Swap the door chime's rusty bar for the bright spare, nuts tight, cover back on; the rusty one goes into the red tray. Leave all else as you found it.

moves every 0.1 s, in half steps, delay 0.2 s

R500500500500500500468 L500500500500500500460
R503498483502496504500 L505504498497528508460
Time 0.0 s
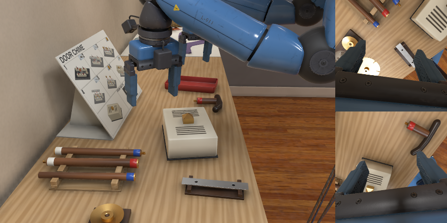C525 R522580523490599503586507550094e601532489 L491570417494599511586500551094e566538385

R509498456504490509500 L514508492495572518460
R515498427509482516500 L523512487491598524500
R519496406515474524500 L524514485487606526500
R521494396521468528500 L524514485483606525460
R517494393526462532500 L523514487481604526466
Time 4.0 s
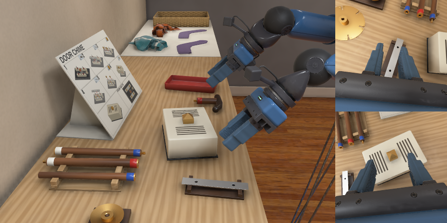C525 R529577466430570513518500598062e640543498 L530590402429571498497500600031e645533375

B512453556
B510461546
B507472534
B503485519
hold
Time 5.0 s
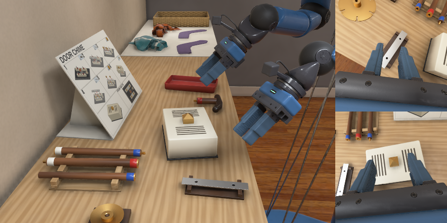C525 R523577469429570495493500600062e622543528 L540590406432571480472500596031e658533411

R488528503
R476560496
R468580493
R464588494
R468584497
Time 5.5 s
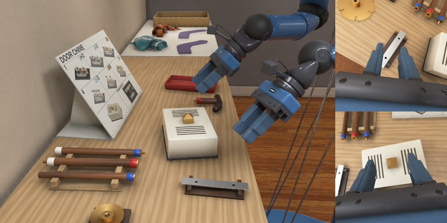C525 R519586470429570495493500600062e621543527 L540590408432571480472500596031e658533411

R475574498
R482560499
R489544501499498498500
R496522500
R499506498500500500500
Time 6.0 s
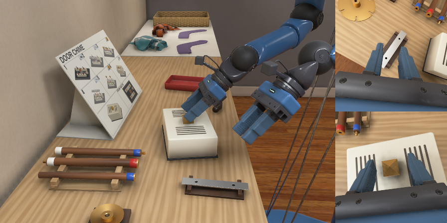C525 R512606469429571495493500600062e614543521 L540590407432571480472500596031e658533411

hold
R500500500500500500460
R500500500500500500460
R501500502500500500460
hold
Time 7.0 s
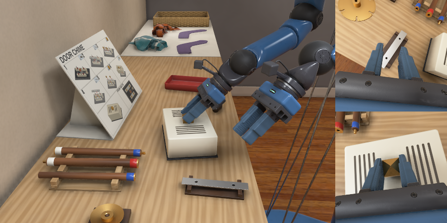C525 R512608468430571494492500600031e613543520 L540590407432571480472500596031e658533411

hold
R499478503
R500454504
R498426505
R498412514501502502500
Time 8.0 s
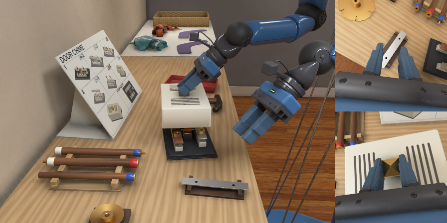C525 R508590482430571499499501600031e618543524 L540590407432571480472500596031e658533411

R471498610501518502500
R473496609502518499500
R474496606502518499500
R472498607501518502500
R473504605501516502500
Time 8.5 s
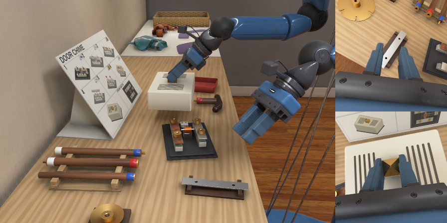C525 R501590512431571510515500599031e620543524 L540590407432571480472500596031e658533411

R475522595503514501500
R480544577502512499500
R489564544500508500500
R497572512
R502560499
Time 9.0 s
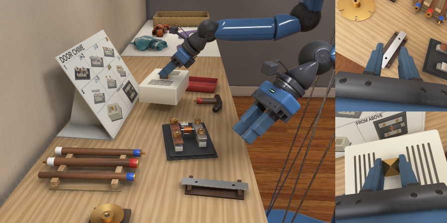C525 R494597537433571520528500596031e614543523 L540590407432571480472500596031e658533411

R501540497500500500525
R501520497
hold
hold
hold
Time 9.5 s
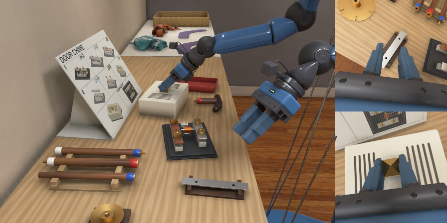C525 R494609538432571520529500596032e610543523 L540590407432571480472500596031e658533411

R500502500
hold
hold
hold
hold
hold
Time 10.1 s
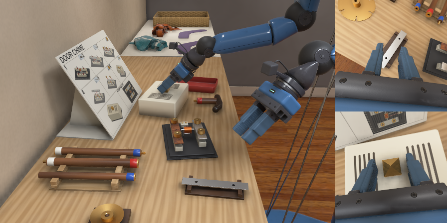C525 R494609538433571520528500596056e610543523 L540590407432571480472500596031e658533411

R501498497
hold
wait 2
R512468497 L481508526501502493500
R525438493 L462518551501504484500
R531432490 L449524567504504474500
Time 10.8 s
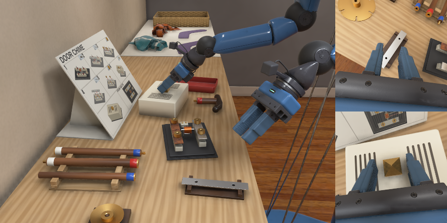C525 R494609537433571520529500596056e610543523 L540590407432571480472500596031e658533411

R529440491496504500500 L444528579506506464500
R521464493468524502500 L441528586507510457500
R510490493439544501500 L442528586507512453500
R505502496425556499500 L444528585509512452500
R506500493422562494500 L445526587512512453500
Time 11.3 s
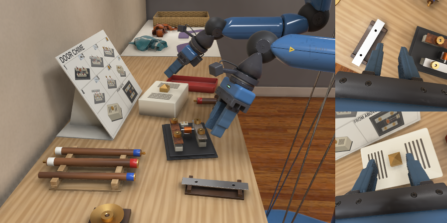C525 R502594535434573516540516590056e620543523 L525598428456589487479504598031e631542411

R507498492423564489500 L444524585511512457500
R507498492424568487480 L444522580509510463500
R509500491424572482500 L453516570508508470500
R511500491424574478500 L463512554506506480500
R509496491428576471500 L480506529
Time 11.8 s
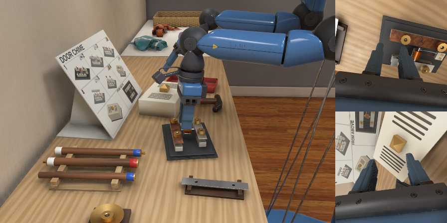C525 R503594533444583495581555521056e616543523 L509605451494600498490502600031e591539424

R510496493430578466500 L495500509502500499500
R512496492432580461500
R511498491434580456500
R509496491438580451500
R509496491443580447500
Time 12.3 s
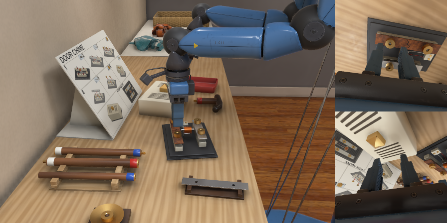C525 R506594531459587473572512432036e608542525 L506606457500600500492500600031e580534429

R510496493447580443500
R510496493452580438500
R510496493457578434500
R510496493460574431500
R510494493463572429500
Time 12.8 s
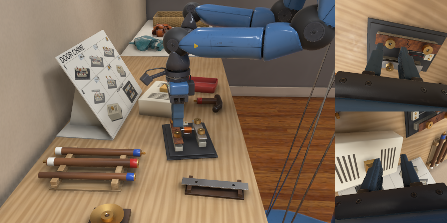C525 R509593528477585452494450414036e599541529 L506606457500600500492500600031e580534429

R510494493469570428500
R511494495475566426500
R511494495479564424500
R511494495481560425500
R509494496486552431500
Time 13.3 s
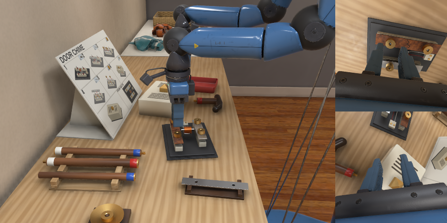C525 R511591527496577436415464461036e589538534 L506606457500600500492500600031e580534429

R505494498492530458500
R502498499498510486500
R502500499
hold
hold
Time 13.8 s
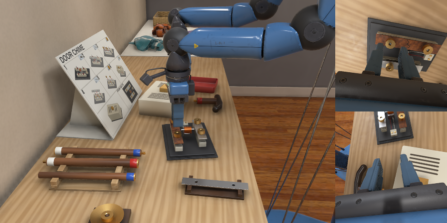C525 R513591526506571429400500492036e583535537 L506606457500600500492500600031e580534429

hold
hold
L499500498
hold
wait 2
L502522499
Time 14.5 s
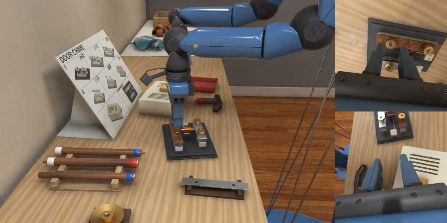C525 R513591526505571430400500492036e583535537 L506606456500600500492500600031e580534429

L502546499
L502550499
L502538499
L500522500
hold
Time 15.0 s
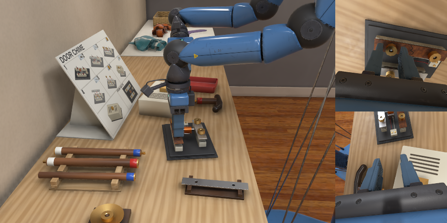C525 R513591526505571430400500492036e583535537 L506615456500600500492500600031e578533429

hold
L502498499500500500469
hold
hold
hold
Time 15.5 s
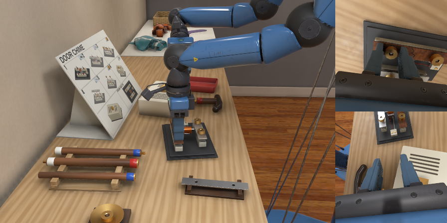C525 R513591526505571430400500492036e583535537 L506617456500600500492500600031e577533430

hold
hold
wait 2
L500500500500454500500
L500500500500410500500
L500500500500396500500
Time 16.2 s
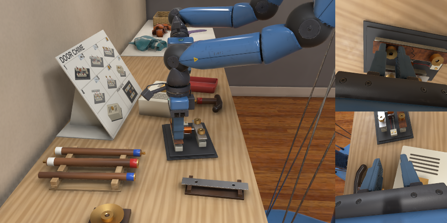C525 R513591526505571430400500492036e583535537 L506617456500600500488500599022e577533430

L500500500500394500500
L500500500500394500500
L500500500500394500500
L500500500500394500500
L500500500500394500500
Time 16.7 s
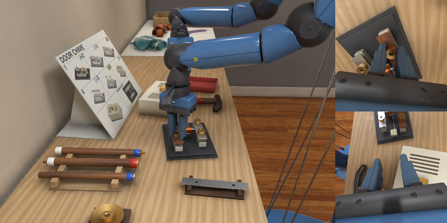C525 R513591526505571430400500492036e583535537 L506617456500600500410500543022e577533430

L500500500500394500500
L500500500500394500500
L500500500500394500500
L500500500500392500500
L500500500500394500500
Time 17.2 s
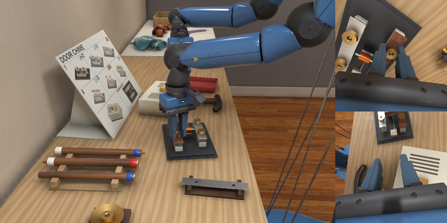C525 R513591526505571430400500492036e583535537 L506617456500600500415500447022e577533430

L502500499500394500500
L502500499500394500500
L502500499500394500500
L500500500500394500500
L500500500500394500500
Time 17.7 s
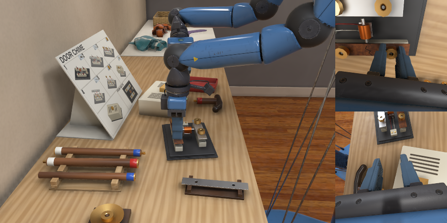C525 R513591526505571430400500492036e583535537 L506616456500600500490500400022e577533430

L500500500500394500500
L500500500500394500500
L500500500500394500500
L500500500500394500500
L500500500500394500500
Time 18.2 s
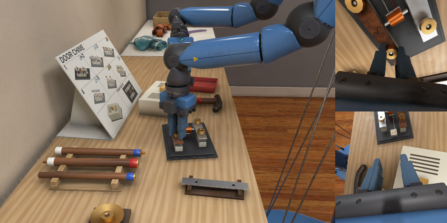C525 R513591526505571430400500492036e583535537 L506616456500600500585500447022e577533430

L500500500500394500500
L500500500500394500500
L500500500500392500500
L500500500500394500500
L500500500500402500510
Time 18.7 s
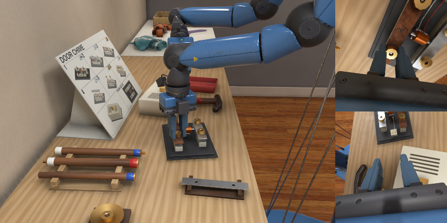C525 R513591526505571430400500492036e583535537 L506616456500600500590500544022e577533430

L500500500500438500506
hold
hold
L500500500500508500500
L500498500500544500500
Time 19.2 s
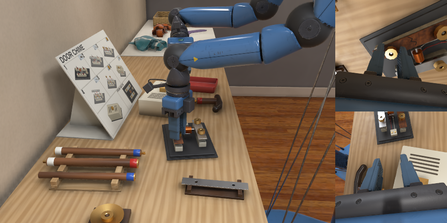C525 R513591526505571430400500492036e583535537 L506617456500600500551500586028e577533430

L500498500500584500500
L500500500500602500500
L502500499500606500500
L502500499500606500500
L500500500500606500500
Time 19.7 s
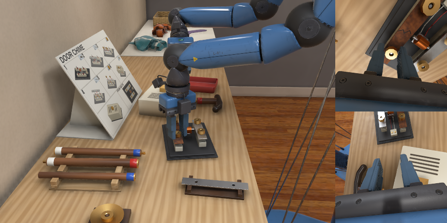C525 R513591526505571430400500492036e583535537 L506616456500600500592500539028e577533430

L500500500500606500500
L500498500500606500500
L500498500500606500500
L500500500500606500500
L500500500500606500500
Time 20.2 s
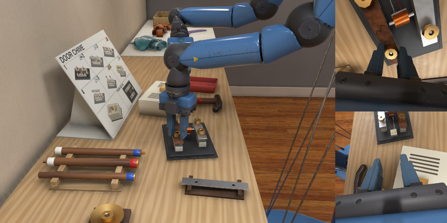C525 R513591526505571430400500492036e583535537 L506616456500600500582500443028e577533430

L500500500500606500500
L502500499500606500500
L502500499500606500500
L500498500500606500500
L500498500500606500500
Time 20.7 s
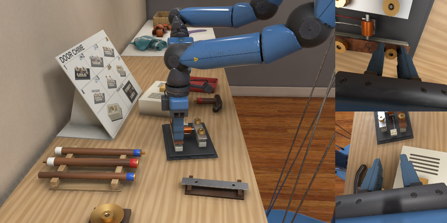C525 R513591526505571430400500492036e583535537 L506617456500600500495500400028e578533430

L500498500500606500500
L500500500500606500500
L500500500500606500500
L500500500500606500500
L500500500500606500500
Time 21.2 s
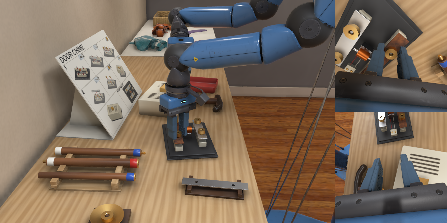C525 R513591526505571430400500492036e583535537 L506616456500600500413500451028e578533430

L501498502500606500500
L503498501500604500500
L502500499500606500500
L500500500500606500500
L500500500501606502500
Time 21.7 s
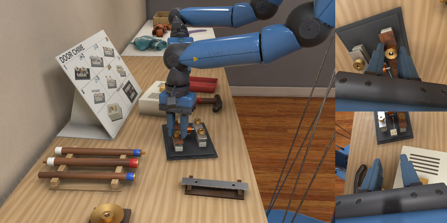C525 R513591526505571430400500492036e583535537 L506616456500600500412500548028e577533430

L500500500500606500500
L500500500500598500500
L500498500500560500500
L502500499500520500500
hold
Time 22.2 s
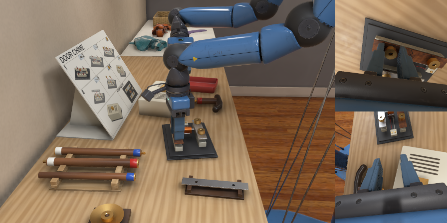C525 R513591526505571430400500492036e583535537 L506616456500600500487500599028e577533430

L500500500500500500472
hold
hold
hold
hold
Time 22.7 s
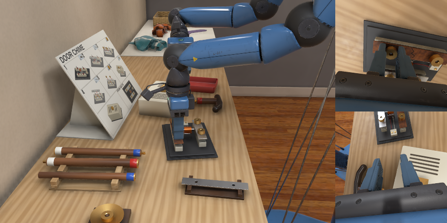C525 R513591526505571430400500492036e583535537 L506617456500600500491500600022e577533430

hold
L500498500500456500500
L500498500500410500500
L500498500500394500500
L500498500500394500500
L500498500500394500500
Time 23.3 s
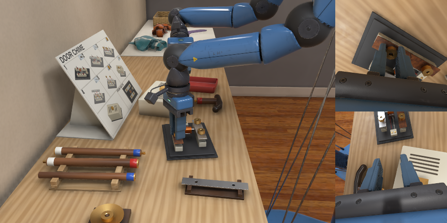C525 R513591526505571430400500492036e583535537 L506617456500600500450500586022e577533430

L500498500500396500500
L500498500500396500500
L500498500498394501500
L500498500498392501500
L500498500500394500500
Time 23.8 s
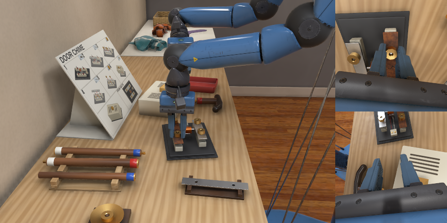C525 R513591526505571430400500492036e583535537 L506616456500600500400500504022e577533430

L500498500500394500500
L500498500500394500500
L500498500500394500500
L500498500500394500500
L500498500500394500500
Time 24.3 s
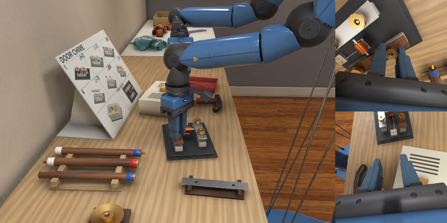C525 R513591526505571430400500492036e583535537 L506616456500600500444500417022e577533430

L500498500500394500500
L500498500500394500500
L500498500500394500500
L500498500500394500500
L500498500500396500500
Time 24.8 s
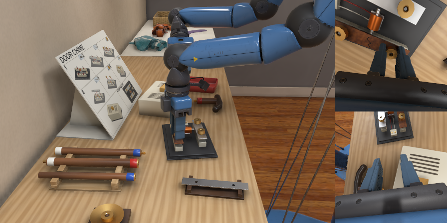C525 R513591526505571430400500492036e583535537 L506616456500600500541500409022e577533430

L500498500500396500500
L500498500500394500500
L500498500500392500500
L500498500500394500500
L500498500499396498500
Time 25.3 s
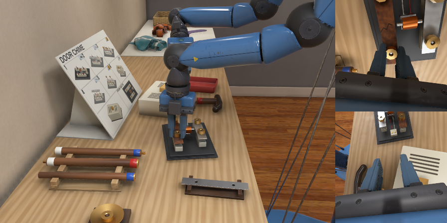C525 R513591526505571430400500492036e583535537 L506616456500600500599500486022e577533430

L500498500499394498500
L500498500500392500500
L500498500500400500510
L500498500500440500506
L500498500500480500500
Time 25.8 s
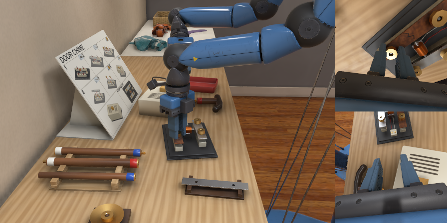C525 R513591526505571430400500492036e583535537 L506616456500600500565500576022e577533430

hold
L502500499500508500500
L502500499500546500500
L502500499500584500500
L500500500500602500500
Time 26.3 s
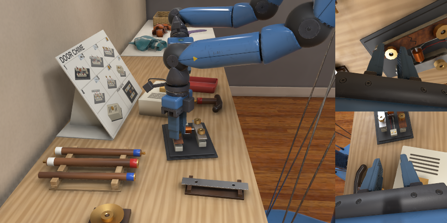C525 R513591526505571430400500492036e583535537 L506616456500600500557500582028e577533430

L500500500500606500500
L500500500500606500500
L502500499500606500500
L502500499500606500500
L500498500500606500500
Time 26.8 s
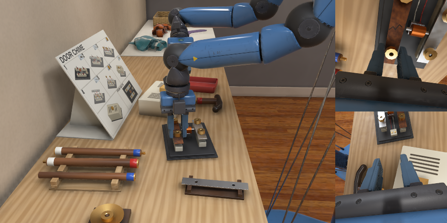C525 R513591526505571430400500492036e583535537 L506616456500600500600500500028e577533430

L500498500500606500500
L500500500500606500500
L500500500500606500500
L500498500500606500500
L500500500500606500500
